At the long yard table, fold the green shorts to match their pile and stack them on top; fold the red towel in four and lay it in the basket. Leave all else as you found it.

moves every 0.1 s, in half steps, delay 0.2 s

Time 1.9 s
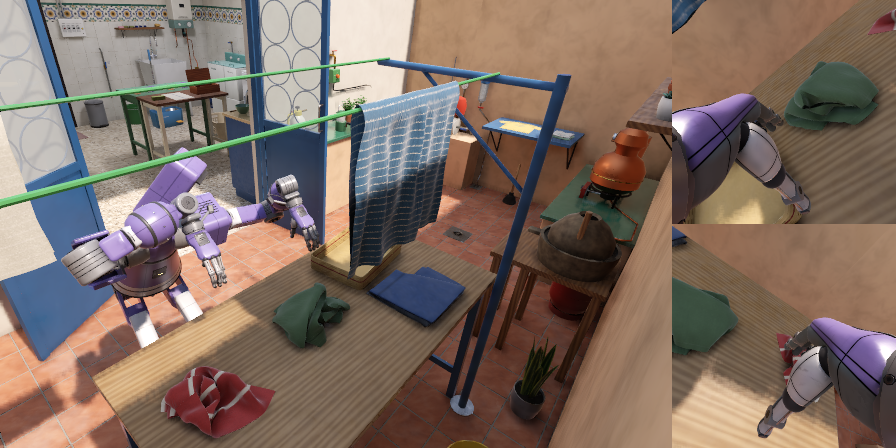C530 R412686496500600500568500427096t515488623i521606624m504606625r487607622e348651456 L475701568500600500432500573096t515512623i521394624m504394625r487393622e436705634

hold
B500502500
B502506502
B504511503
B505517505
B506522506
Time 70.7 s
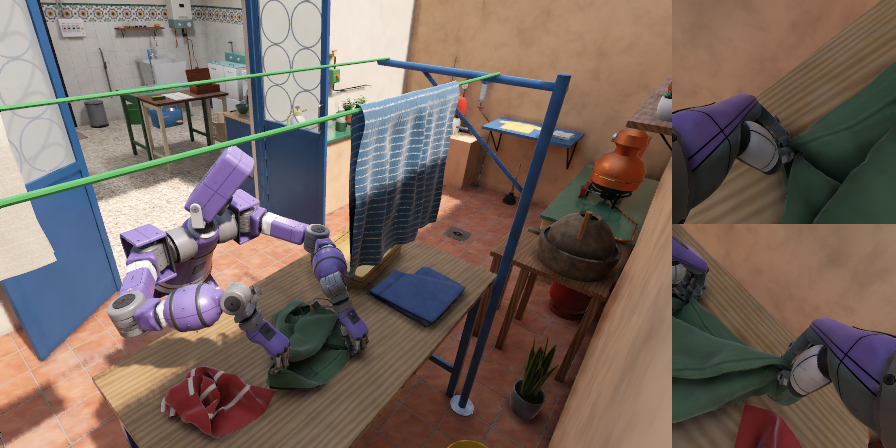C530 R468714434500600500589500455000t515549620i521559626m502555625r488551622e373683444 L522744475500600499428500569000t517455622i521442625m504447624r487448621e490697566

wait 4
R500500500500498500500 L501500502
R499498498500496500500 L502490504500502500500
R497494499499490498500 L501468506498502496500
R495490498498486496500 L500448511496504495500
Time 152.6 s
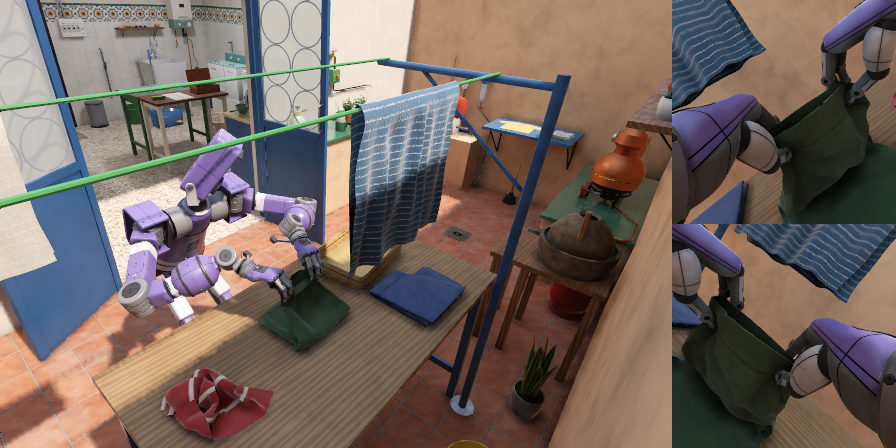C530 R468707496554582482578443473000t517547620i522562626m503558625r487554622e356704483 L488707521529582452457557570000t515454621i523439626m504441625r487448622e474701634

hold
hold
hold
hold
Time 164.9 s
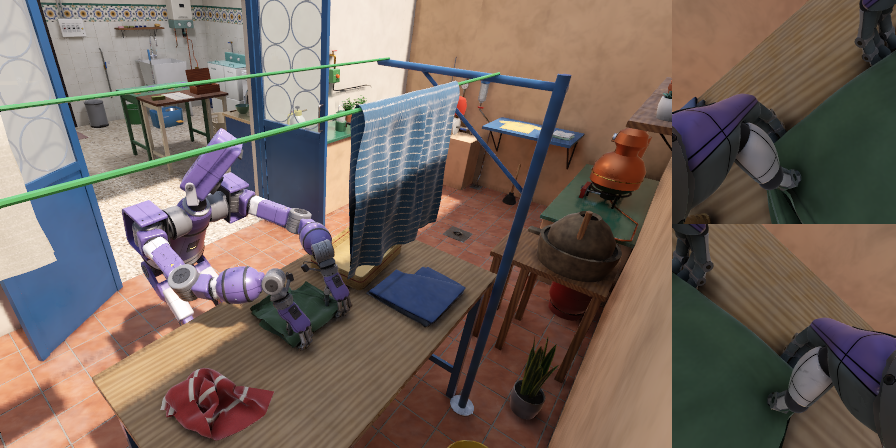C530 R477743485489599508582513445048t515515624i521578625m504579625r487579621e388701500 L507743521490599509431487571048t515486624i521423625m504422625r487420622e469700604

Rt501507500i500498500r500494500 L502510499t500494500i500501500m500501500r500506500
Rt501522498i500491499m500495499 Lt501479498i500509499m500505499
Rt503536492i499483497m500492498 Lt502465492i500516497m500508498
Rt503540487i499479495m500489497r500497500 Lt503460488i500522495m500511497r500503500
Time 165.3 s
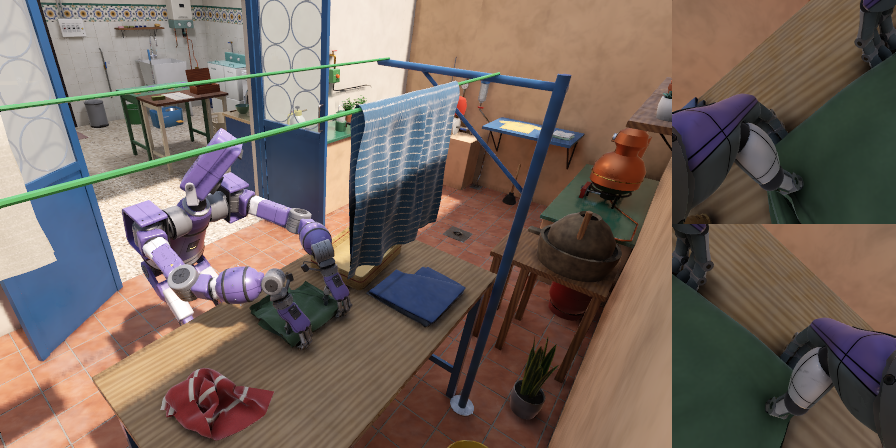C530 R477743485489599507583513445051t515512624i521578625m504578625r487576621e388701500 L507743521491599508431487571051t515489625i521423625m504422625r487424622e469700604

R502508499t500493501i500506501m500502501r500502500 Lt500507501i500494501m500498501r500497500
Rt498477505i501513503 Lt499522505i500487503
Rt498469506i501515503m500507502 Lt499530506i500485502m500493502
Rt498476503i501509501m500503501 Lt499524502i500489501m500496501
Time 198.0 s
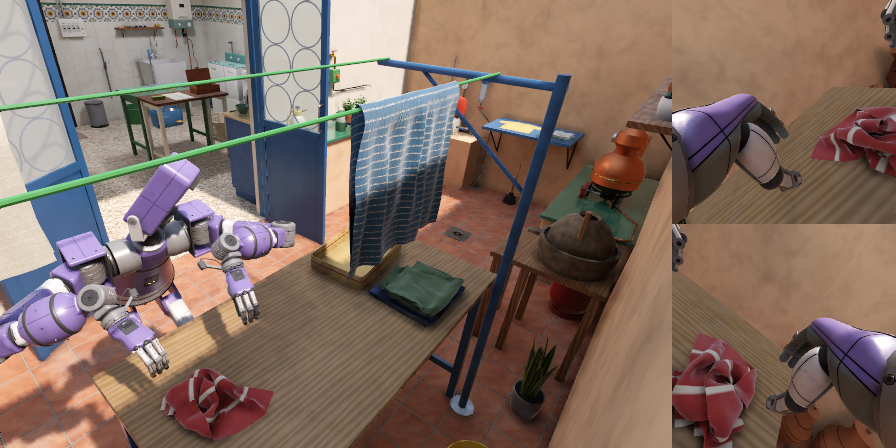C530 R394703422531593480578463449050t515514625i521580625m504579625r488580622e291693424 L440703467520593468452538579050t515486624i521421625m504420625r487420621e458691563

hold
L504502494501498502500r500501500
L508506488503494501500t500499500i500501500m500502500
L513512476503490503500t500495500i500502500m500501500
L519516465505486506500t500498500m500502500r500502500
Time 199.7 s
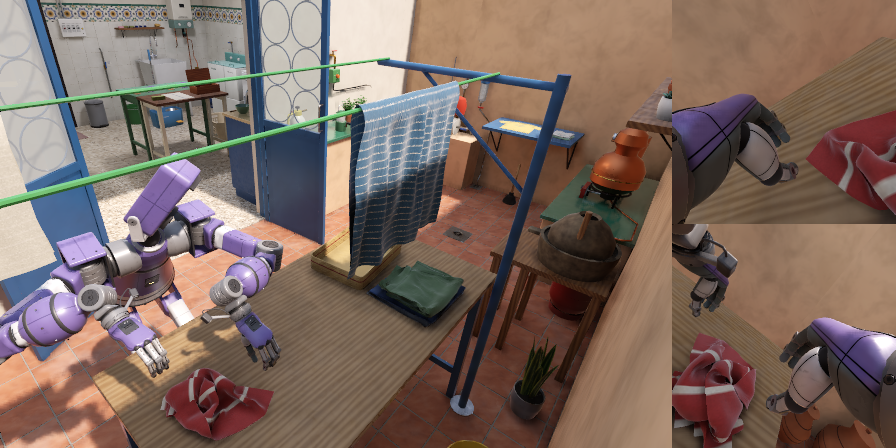C530 R394703422531593480578463449050t515514625i521580625m504579625r488580622e291693424 L456723440510599493417512555031t515474624i521429625m504427625r487427621e449694529

L520548467504480509500t500499500
L514552474503484507500t500501500
L509552485
L502544495498498501500i500499500e496518500
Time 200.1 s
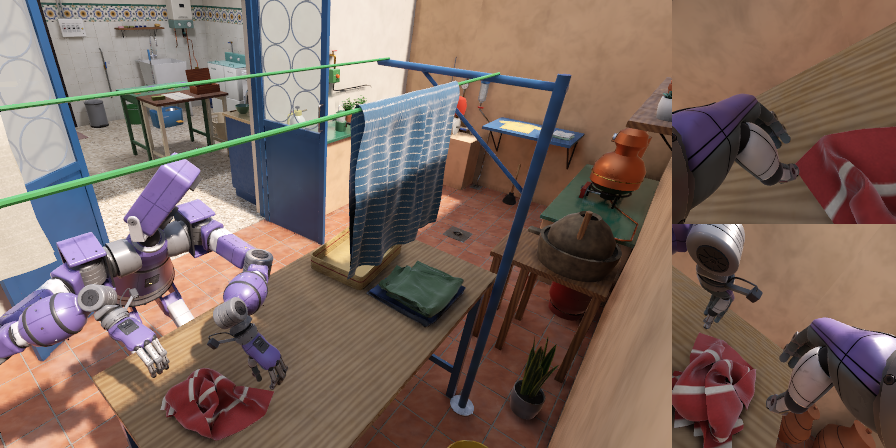C530 R394703422531593480578463449050t515514625i521580625m504579625r488580622e291693424 L461732432502600499409502541031t515476624i521430625m504429625r487429621e441696518

L500534500e501510502
L500522500
hold
hold
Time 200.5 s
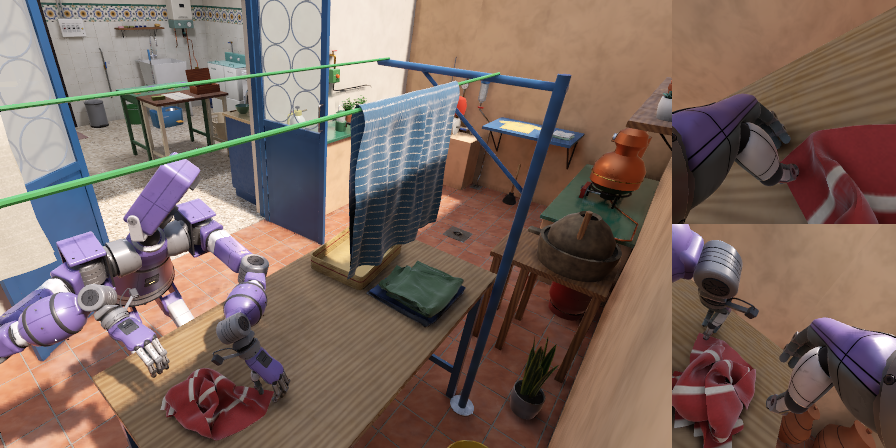C530 R394703422531593480578463449050t515514625i521580625m504579625r488580622e291693424 L462743430500600500407500538032t515476624i521429625m504429625r487429621e438700516

hold
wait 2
L500504500
L500506500
L501506502
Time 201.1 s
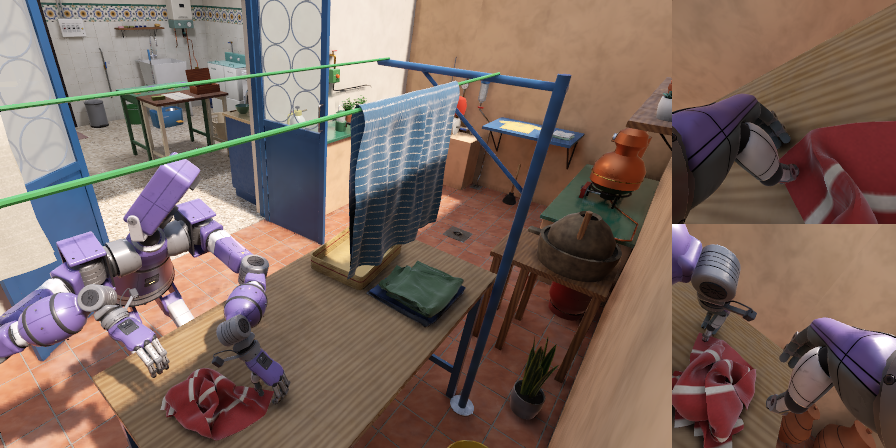C530 R394703422531593480578463449050t515514625i521580625m504579625r488580622e291693424 L462743430500600500407500538032t515476624i521429625m504429625r487429621e438700516

L501508502t500498500i500502500m500503500r500502500
Lt500497500i500501500m500501500r500505500
Lt501487497i500506499m500503499r500505500
Lt499500500i500499500m499500500r500502500
Lt501492498i500505499m500503499r500503500
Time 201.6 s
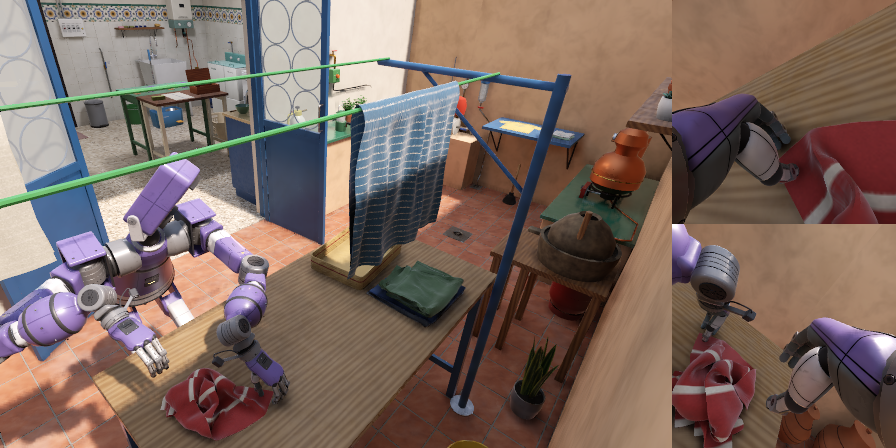C530 R394703422531593480578463449050t515514625i521580625m504579625r488580622e291693424 L461744430500600499407500538027t515473624i521431625m504431625r487433621e438700516

Lt501486496i500508498m500506499r500503500
L500506500t502483495i499511498
Lt503477491i499514496m500508498r500502500
L500506500t502485494m500507498r500503500
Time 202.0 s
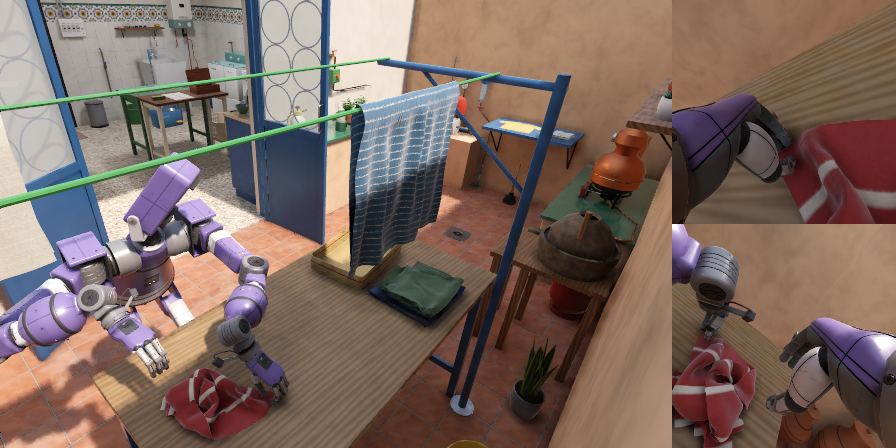C530 R394703422531593480578463449050t515514625i521580625m504579625r488580622e291693424 L462744430500600499407500538007t516459620i521439623m504436624r488436621e439701516

Lt500494498i500506498m500505499r500504500
Lt500500501i500503500m500501501r500504500
L500506500t499503502i500502500r500504500
Lt499504503i500501501
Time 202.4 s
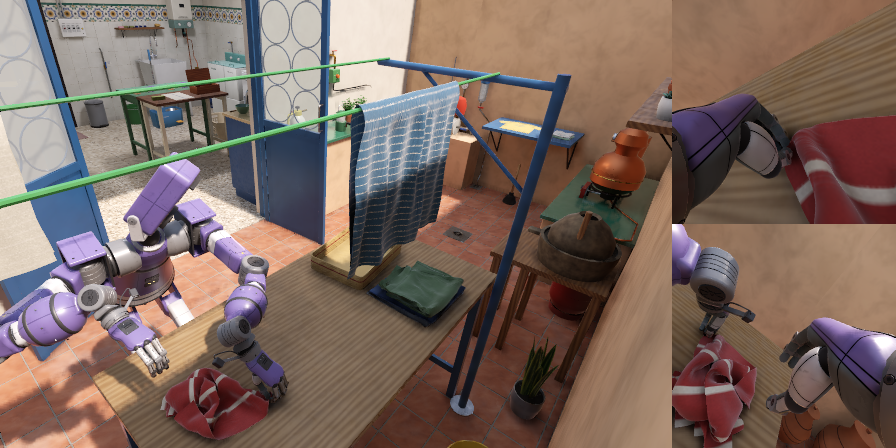C530 R394703422531593480578463449050t515514625i521580625m504579625r488580622e291693424 L462744430500600499407500538000t517455619i520441623m504441623r488439621e438701516

L500508500t499504502r500502500
Lt500501501i500501501m500501501r500502500
L498508501t501493498i500504499m500503500r500502500
Lt501489496i500507498m500505499
L498508501t503479490i500513495m501508497r500502500
Lt503475486i499516493m501509496
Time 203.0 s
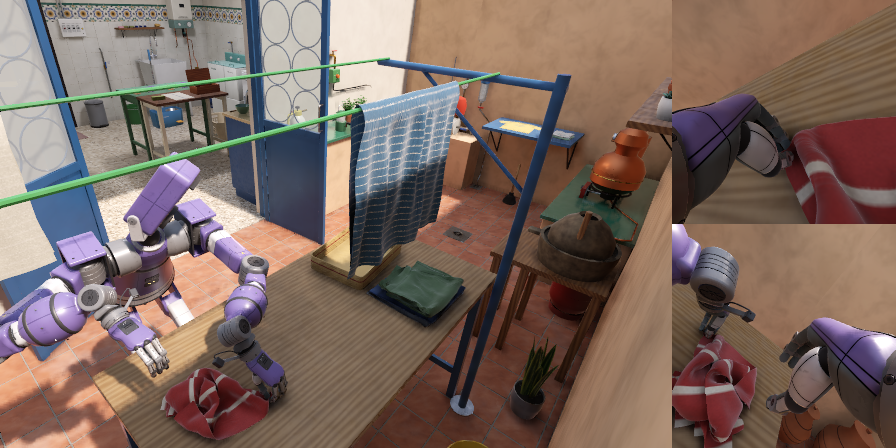C530 R394703422531593480578463449050t515514625i521580625m504579625r488580622e291693424 L462744430500600499407501538000t516458622i520443624m504442624r488444621e439701516

Lt504471484i499519492m501509496
L498506501t504471483m500510495r500501500
Lt504471483i501520491r500501500
L501508502t505470483i501521491m501511496r500502500
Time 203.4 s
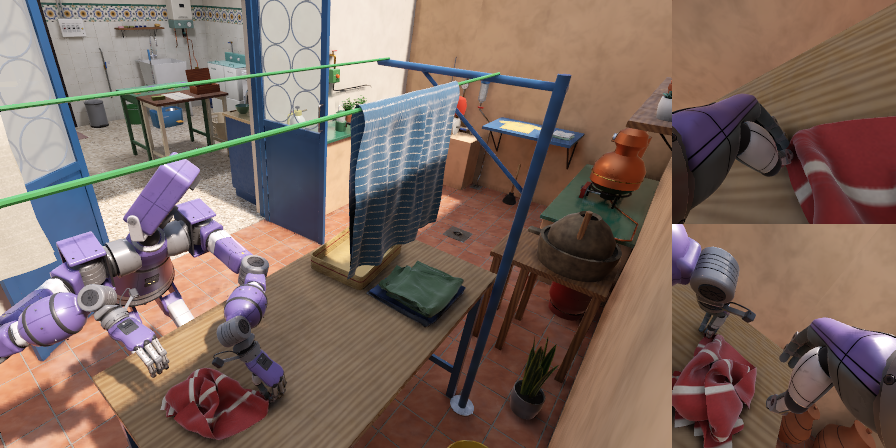C530 R394703422531593480578463449050t515514625i521580625m504579625r488580622e291693424 L462744430500600499407501538000t516456621i519443624m504444624r488445621e438701516

hold
Lt505470482m501511495
Lt504469482i499522490m500511495r500502500
Lm500511495
hold
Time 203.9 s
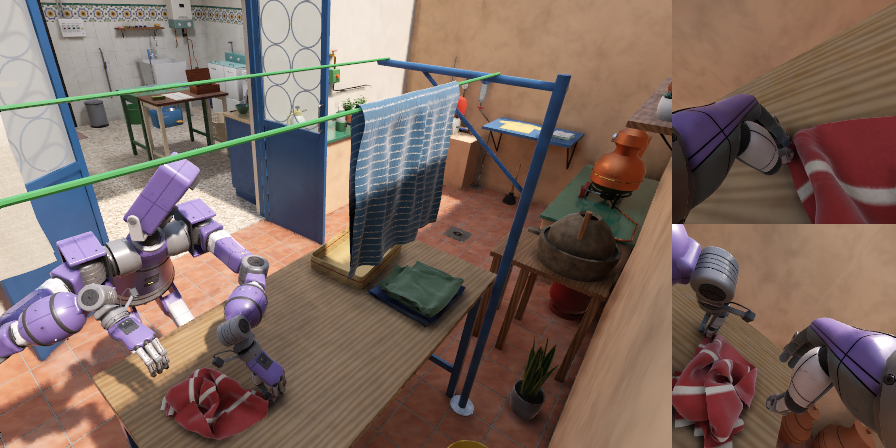C530 R394703422531593480578463449050t515514625i521580625m504579625r488580622e291693424 L462744430500600499407501538000t517455621i521444624m504446624r488447621e439701516

Lt503470482r500501500
Li498524489r500501500
Lt503470482
L500508500
R499500498500498500500 L501500502t504469482i499524489m501508496
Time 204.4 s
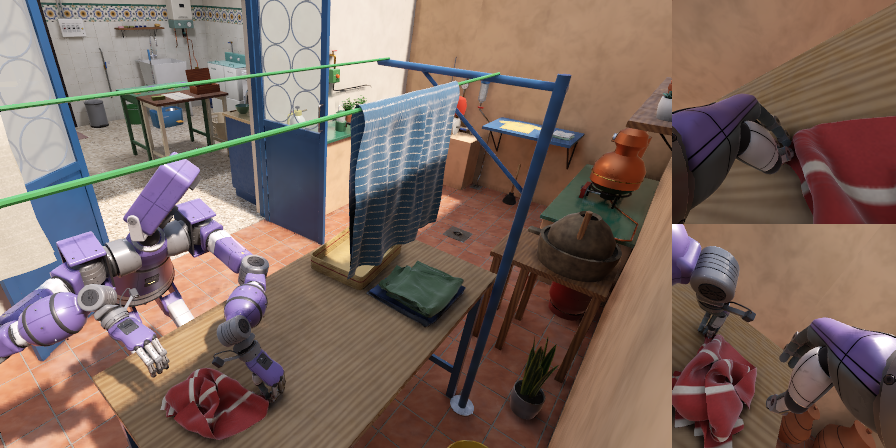C530 R394703422531593480578463449050t515514625i521580625m504579625r488580622e291693424 L462744430500600499407501538000t517454621i521443625m503450623r487449621e438701516

R498500496500496500500 L502490504502500499500
R496498495499494498500 L502470505500502496500t504469481m502508496r500501500
R491496495499490498500 L502448505499506494500i498526488
R489496496499488498500 L503430507497508493500
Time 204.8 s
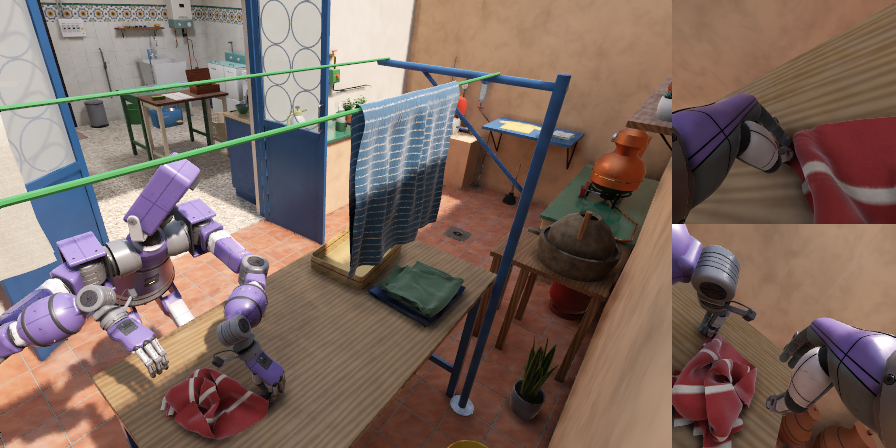C530 R393703421531593481579463450050t515514625i521580625m504579625r488580622e290693424 L462743431500600500407500538000t517453621i521442626m503451623r488450621e439700516

R490498493499486498500 L504424509496508491500m501508496
R491498495499486498500 L505422511495508489500
R492496497499486498500 L501422513495510489500e517460519
R493496499498486496500 L498424516494512487500t502469481
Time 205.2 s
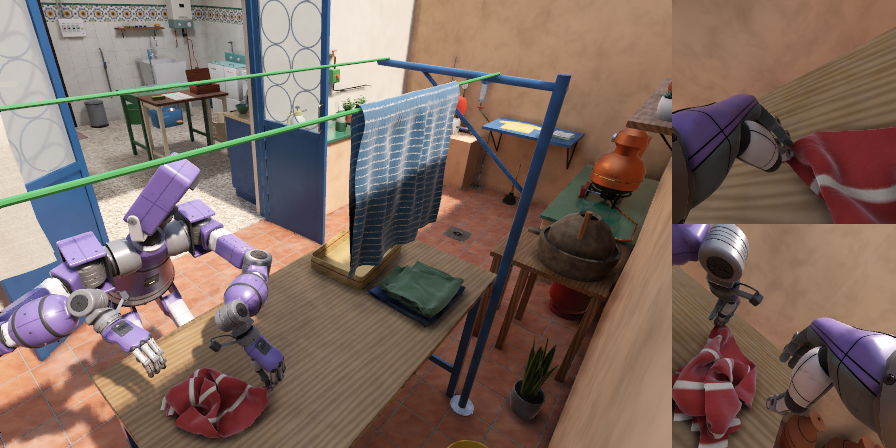C530 R391702420535592483583461459050t515514625i521580625m504579625r488580622e284693426 L463727432507600497410508543000t519453622i523443626m505450624r488451621e442693520

R496496500498486496500 L497426521492514486500
R496496500498486496500 L493426527490514483500
R494496501498488496500 L490428531489514481500
R494496501498488496500 L487426534487516482500
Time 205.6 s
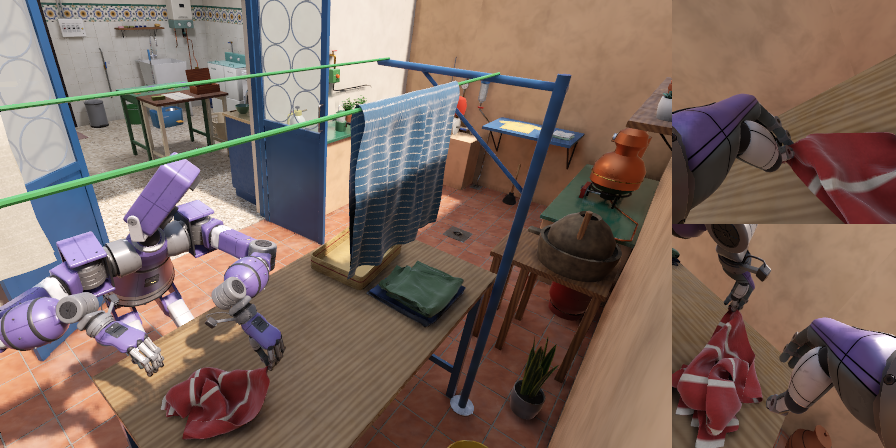C530 R390702420538591485585460467050t515514625i521580625m504579625r488580622e281693427 L463713435515598491415518549000t519453622i523443626m506450624r488451621e446688525

R494496501500486496500 L487428534487516482500e522476549
R496496502500486496500 L487432534487516482500e519476546
R496496500498488496500 L484432533485516482500e518480549
R496498502498488496500 L484432533486516484500
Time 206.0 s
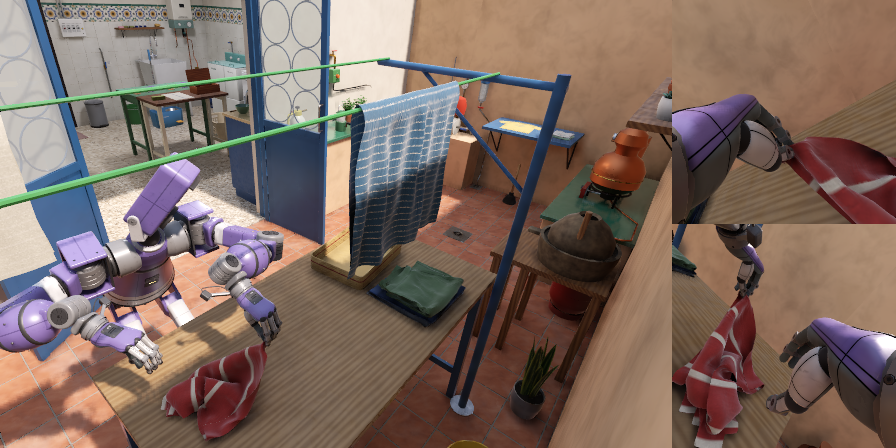C530 R389701420542590489587457476050t515514625i521580625m504579625r488580622e277693429 L461697442528594480424534556000t519453622i523443626m506450624r488451621e451684534

R495498502500488496500 L486432533486514484500
R495496502500488496500 L486430528485514487500
R496496502500488496500 L487428525485514487500
R499498503500488496500 L488428527485512487500e507480534
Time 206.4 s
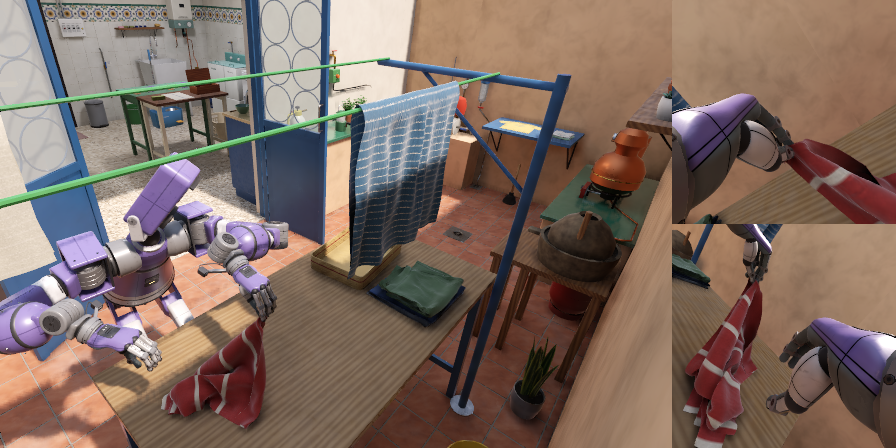C530 R388700421545589492587454484050t515514625i521580625m504579625r488580622e275693430 L458682449537587467437549560000t519453622i523443626m506450624r488451621e454680544

R497498503498488496500 L490428526486512489500e504480533
R497498503498488496500 L489428525486512489500e502482530
R497498503500488496500 L487426525486514489500r500501500e502484528
R497498503501488497500 L487426525486514489500e501482532
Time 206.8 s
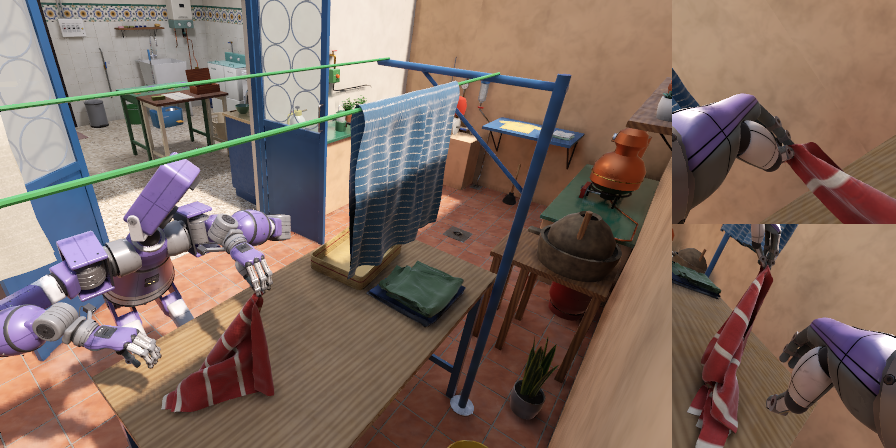C530 R388699422549587496587451493050t515514625i521580625m504579625r488580622e273692431 L455666454541579454448561559000t519453622i523443626m506450624r488451621e455676551

R497496503501488497500 L489428525486512489500
R499496503500488496500 L489428525484512490500
R500498504500488496500 L489426525484512490500
R500498504500488496500 L489426525484512490500
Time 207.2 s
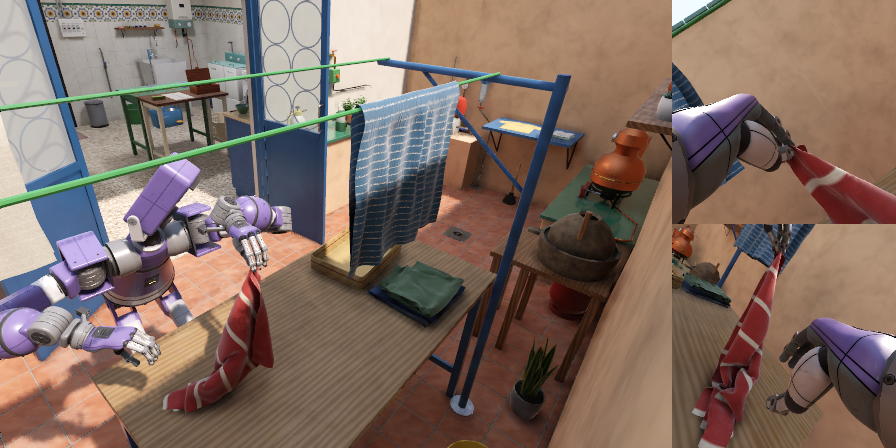C530 R387698423551586500586449500050t515514625i521580625m504579625r488580622e273693431 L453650459542570442459571557000t519453622i523443626m506450624r488452621e455672558

R500498504500488496500 L488428523485512491500
R500498504500488496500 L488428521485512491500e497484517
R501498506500488496500 L488428521485510491500e498484519
R501498506501490497500 L489434520486510493500
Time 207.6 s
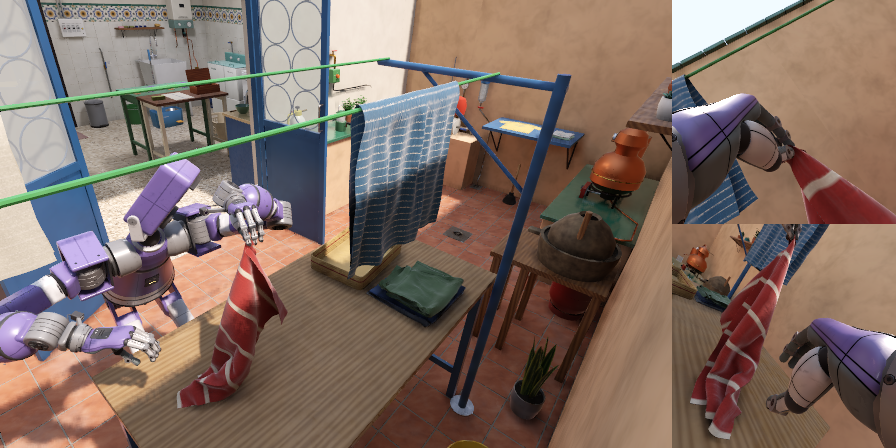C530 R387698424554584505584446508050t515514625i521580625m504579625r488580622e273694431 L450633464541560431470580551000t519453622i523443626m506450624r488452621e455670561

R500498504501490497500 L491444515487510495500
L496462511489506496500
R501500502501496497500 L496476506
L497490503497502499500
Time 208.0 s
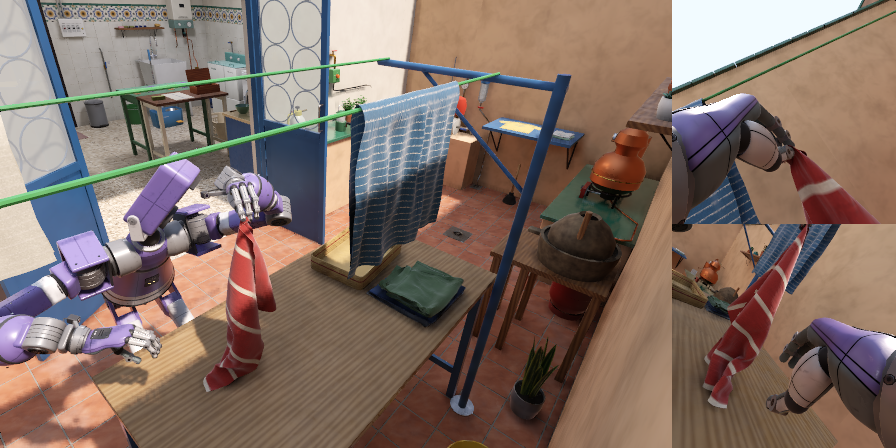C530 R387697425556583510581444515050t515514625i521580625m504579625r488580622e274695431 L448619468539550423478586545000t519453622i523443626m506450624r488452621e454667564

hold
hold
hold
hold
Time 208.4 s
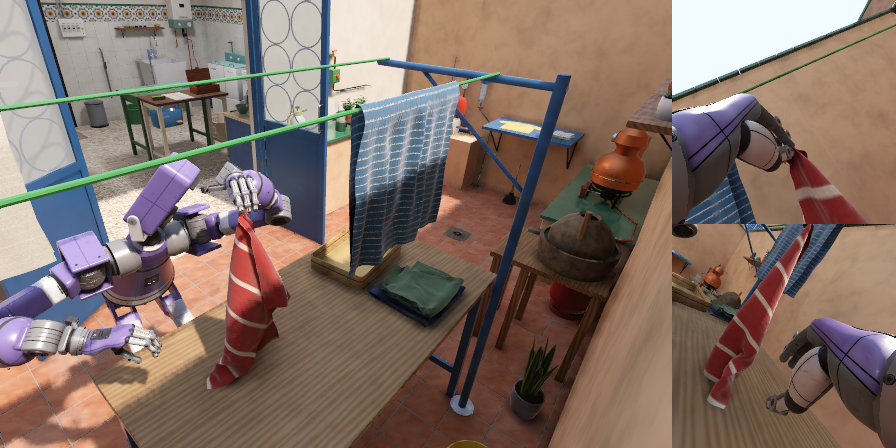C530 R388697425556582511580442516050t515514625i521580625m504579625r488580622e274695431 L447616468538548421479588543000t519453622i523443626m506450624r488452621e454666564

hold
hold
hold
hold
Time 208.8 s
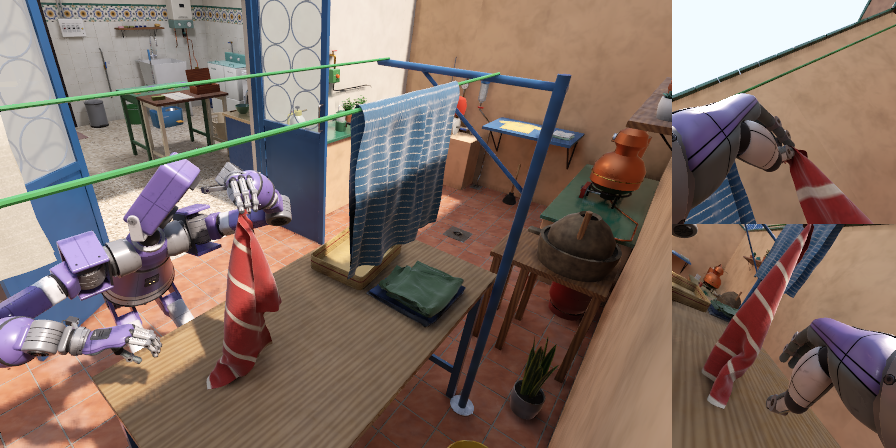C530 R388697425556582511580443516050t515514625i521580625m504579625r488580622e274695431 L447616468538548421479588543000t519453622i523443626m506450624r488452621e454666564

hold
hold
hold
hold
